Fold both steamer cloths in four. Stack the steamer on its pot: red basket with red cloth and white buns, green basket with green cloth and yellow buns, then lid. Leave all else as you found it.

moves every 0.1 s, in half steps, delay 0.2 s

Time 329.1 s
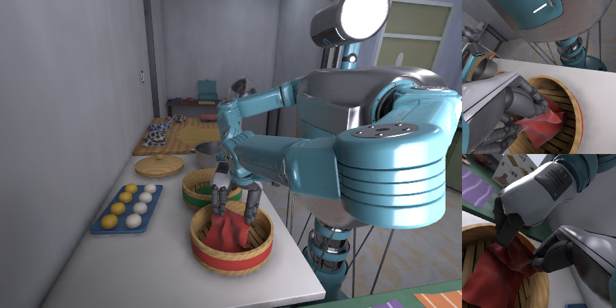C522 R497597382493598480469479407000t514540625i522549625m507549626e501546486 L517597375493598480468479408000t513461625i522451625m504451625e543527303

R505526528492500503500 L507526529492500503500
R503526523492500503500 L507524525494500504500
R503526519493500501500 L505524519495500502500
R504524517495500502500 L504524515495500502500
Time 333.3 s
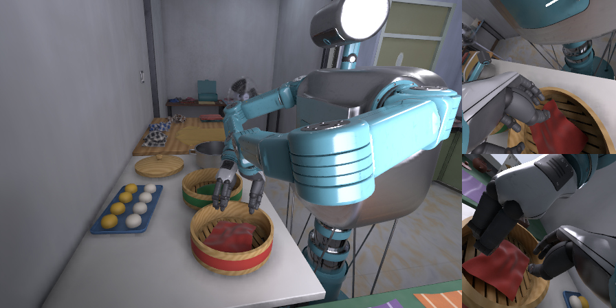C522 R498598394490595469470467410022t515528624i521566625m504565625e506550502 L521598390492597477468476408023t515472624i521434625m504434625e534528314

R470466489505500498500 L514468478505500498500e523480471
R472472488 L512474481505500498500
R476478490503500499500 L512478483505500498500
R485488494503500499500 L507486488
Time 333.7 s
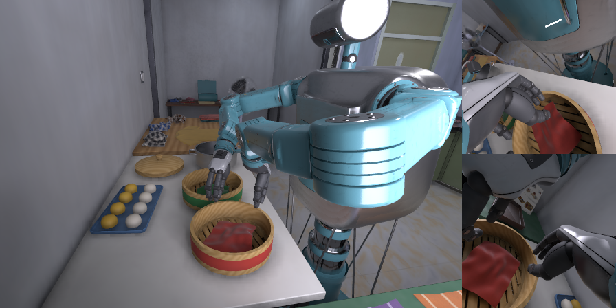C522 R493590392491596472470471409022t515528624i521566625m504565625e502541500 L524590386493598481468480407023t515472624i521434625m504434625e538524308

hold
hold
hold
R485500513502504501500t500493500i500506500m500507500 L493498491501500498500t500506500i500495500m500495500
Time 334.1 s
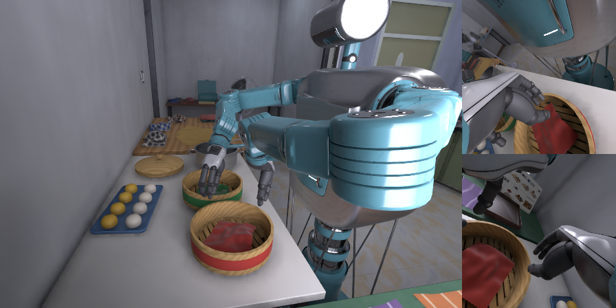C522 R489587391492596474470473409022t515528624i521566625m504565625e500537498 L525587384494598484468482407023t515472624i521434625m504434625e541523304

R469500526503508499500t500488500i500512500m500512500 L485496480t500509500i500491500m500491500
R457500534503510497500t500483500i500516500m500515500 L481496474503500499500
R456500536505510498500t500486500i500514500m500514500 L480496472
R453500538505512498500i500508500 L480494470503500499500
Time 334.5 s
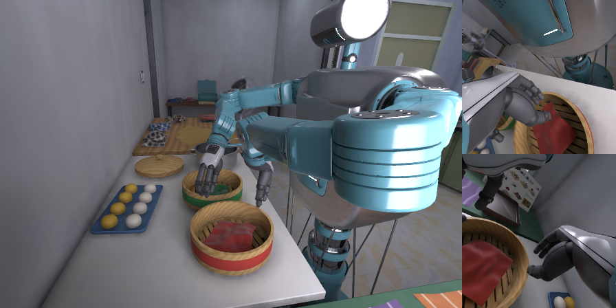C522 R486587393491596475467474409033t515523624i521571625m504571625e501536499 L524586382495599484468483407031t515476624i521430625m504430625e542523304

R449502541505514498500 L477494468
R445502546505514498500 L476494465503500499500
R440502548508514497500 L472494464
R436502553508514497500e503474514 L471494461503500499500
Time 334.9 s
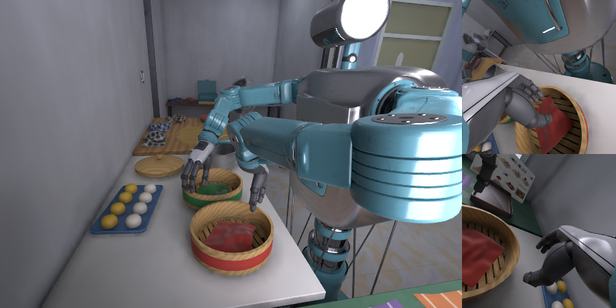C522 R477587401491597479459477412060t515509624i521584625m504585625e502533504 L520585376495599486468485407040t515480624i521425625m504425625e546523300

R432504556508516497500e503476514 L468494458503500499500
R429504559506516496500e503480512 L467494455504500500500
R427506562507516494500 L465494454505500498500
R426506564509518495500 L463496454505500498500
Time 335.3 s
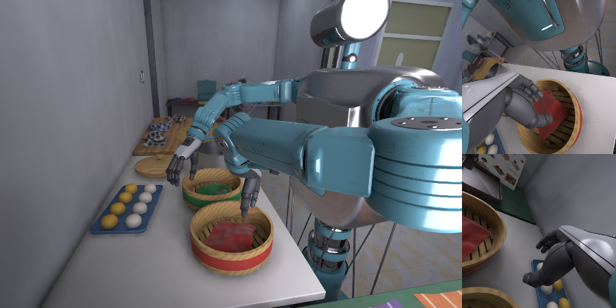C522 R464588412491598485450482415060t515509624i521584625m504585625e503529507 L514584368496599488468487406040t515480624i521425625m504425625e549524298

R426508564509518495500 L463498454505500498500
R421510566507516494500 L462500453505500498500
R419514572507516494500 L461500450505500498500e497498501
R419518572507516494500 L462500451505500498500
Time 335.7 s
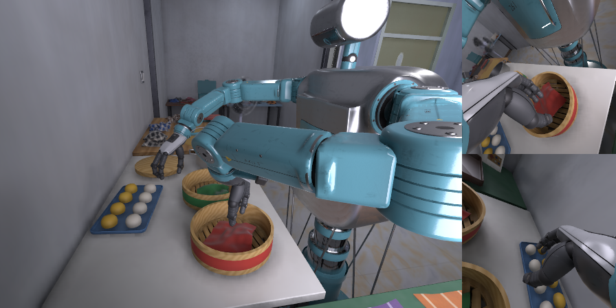C522 R449589426494599491439489421061t515509624i521584625m504585625e503527509 L506583359497600492468492406040t515480624i521425625m504425625e551525297

R421522571507516494500 L462500453505500498500
R429526563506514496500 L466500459505500498500
R440528553506512496500 L469500465505500498500
R454530541505510498500 L475500472504500500500
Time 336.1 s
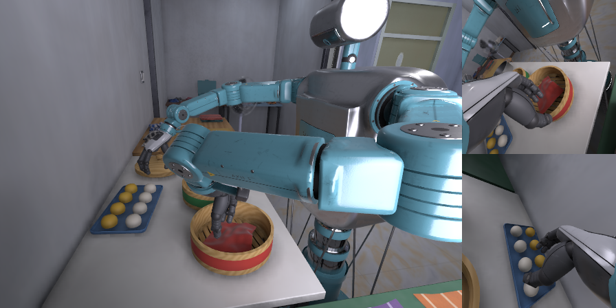C522 R432593441498600496430496428061t515509624i521584625m504585625e502529506 L498583349499600497467497406040t515480624i521425625m504425625e550525297

R466530529503510499500 L479500478
R479534519502508501500 L486502483
R486538511 L490504489
R491546505502502501500 L492506492
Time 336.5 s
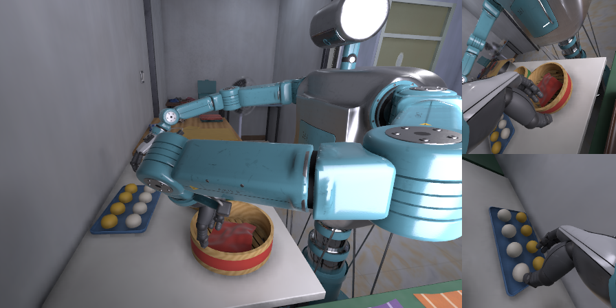C522 R422599450500600499425500434061t515509624i521584625m504585625e500534500 L493583343500600500467500405040t515480624i521425625m504425625e547526299

R495548502500504500500e499522473 L493508495
R497534501e499512482
hold
hold
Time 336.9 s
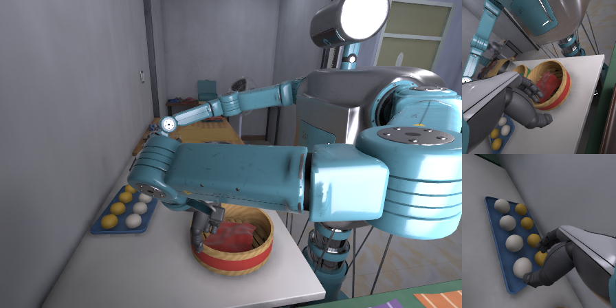C522 R420608452500600500423500436061t515509624i521584625m504585625e500539495 L491584341500600500467500405040t515480624i521425625m504425625e546527300

hold
hold
hold
R500512500
R500526500
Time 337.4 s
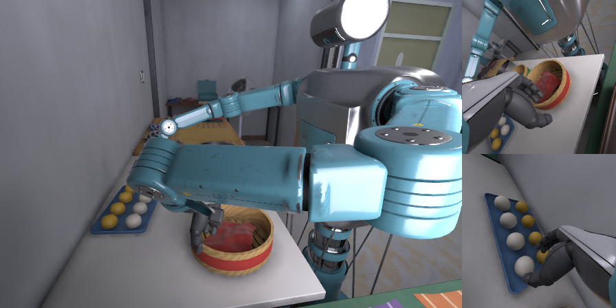C522 R420610452500600500423500437061t515509624i521584625m504585625e500540494 L491584341500600500467500405040t515480624i521425625m504425625e546527300

R502538501
R502542501
R502540501
R500534500
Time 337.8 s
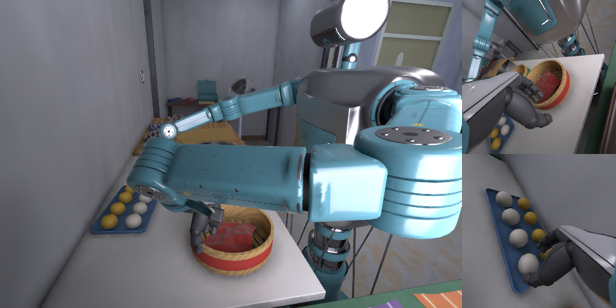C522 R420615452500600500423500437061t515509624i521584625m504585625e500542492 L491584341500600500467500405040t515480624i521425625m504425625e546527300

R500520500
hold
hold
hold
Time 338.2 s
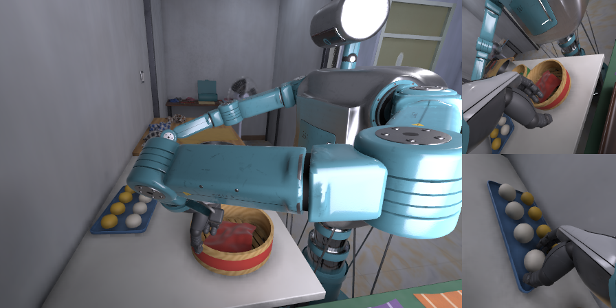C522 R420621452500600500423500437061t515509624i521584625m504585625e501547487 L491584341500600500467500405040t515480624i521425625m504425625e546527300

Rt500507500i500495500m500495500
hold
Ri500495500m500495500
Rt500504500i500495500m500495500
Rt500503500i500495500m500495500
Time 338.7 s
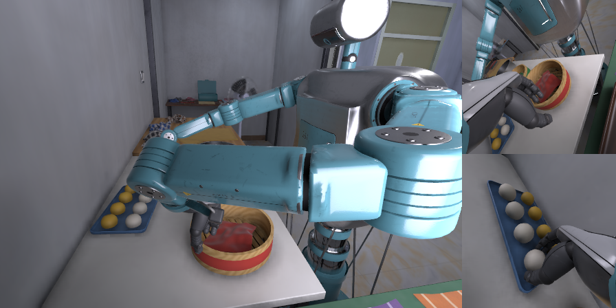C522 R420621452500600500423500437051t515514624i521580625m504581625e501547488 L491584341500600500467500405040t515480624i521425625m504425625e546527300

Rt500503500i500495500m500495500
Rt500504500i500495500m500496500
Rt500499500i500501500m500495500
Rt500502500i500499500m500501500
Rt500507499i500497499m500500499
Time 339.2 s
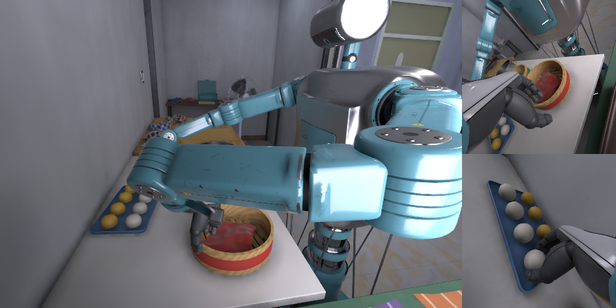C522 R420621452500600500423500437043t515517624i521575625m504575625e501547488 L491584341500600500467500405040t515480624i521425625m504425625e546527300

hold
Ri500496500m500497500
hold
hold
Rt501506499i499495499m500497499
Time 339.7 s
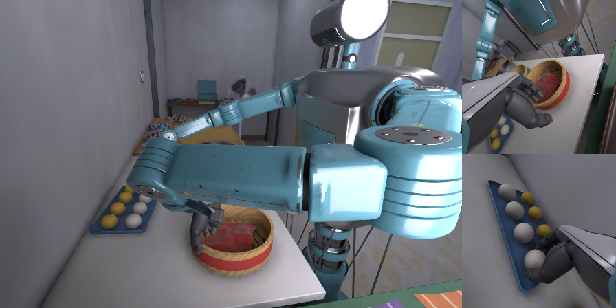C522 R420621452500600500423500437041t515518624i521575625m504575625e501547488 L491584341500600500467500405040t515480624i521425625m504425625e546527300

R500496500
R500476500
R503454499
R507448494
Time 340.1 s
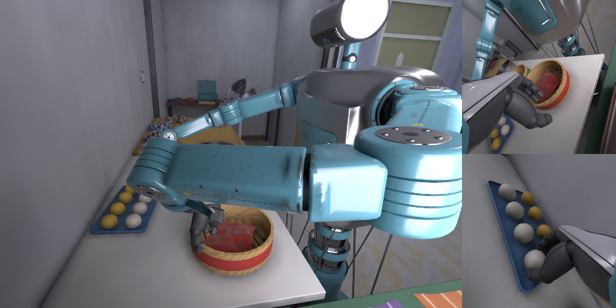C522 R420621452500600500423500437039t515519624i521573625m504574625e501547488 L491584341500600500467500405040t515480624i521425625m504425625e546527300

R512452492
R522456485
R533456479500502500500e501452542
R548458469
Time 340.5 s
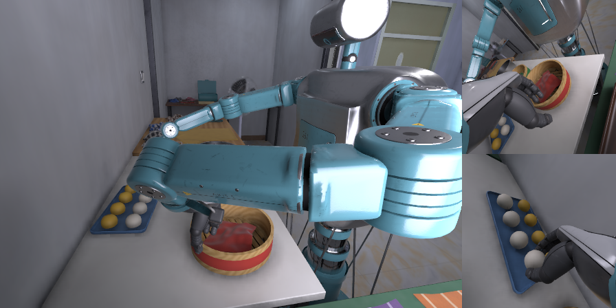C522 R421611451500600500423500437038t516519624i521573625m504574625e501540495 L491584341500600500467500405040t515480624i521425625m504425625e546527300

R561460461500502500500
R573464453501504498500t499505500m500498500
R579470449
R580480445499504497500
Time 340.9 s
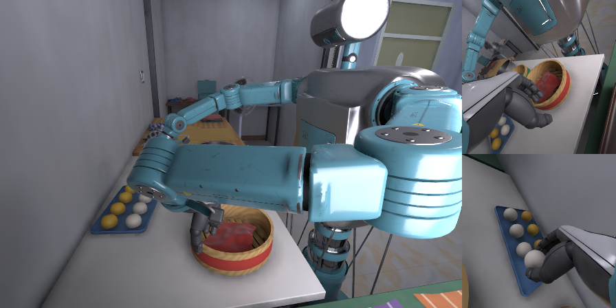C522 R431603445499600500422499437038t516520624i521573625m504573625e502531504 L491584341500600500467500405040t515480624i521425625m504425625e546527300

R580488445498504499500
R583492444498504499500t500506500i500496500m500497500
R586496443
R592498439501504498500e493506482
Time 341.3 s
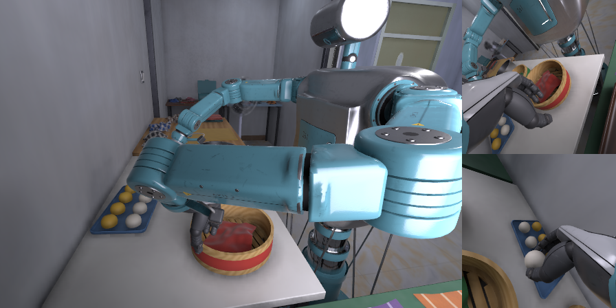C522 R447598434499600500420500439038t515520624i521573625m504573625e503526507 L491584341500600500467500405040t515480624i521425625m504425625e546527300

R592496438501504498500t500507498i500495499e489506471
R593496436500504500500e486508466
R594498438500504500500e486514457
R594498438500504500500e486516448
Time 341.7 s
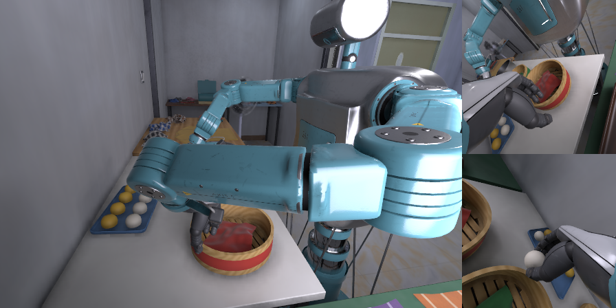C522 R465597422500600500419500442037t515520625i521572625m504573625e501528505 L491584341500600500467500405040t515480624i521425625m504425625e546527300

R592498439500504500500e486518437
R586500442e487518434
R583500444501502498500e491520431
R580504447501504498500e494522428
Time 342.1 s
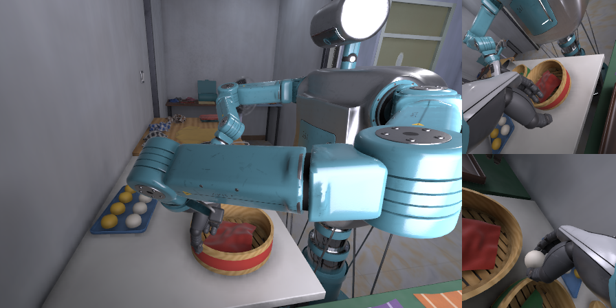C522 R485597409499600500417499444036t514521624i521571625m504572625e498531494 L491584341500600500467500405040t515480624i521425625m504425625e546527300

R577508448e498524423
R576518450500502500500e503528423
R570526454500502500500t501506500m500497499
R555534463
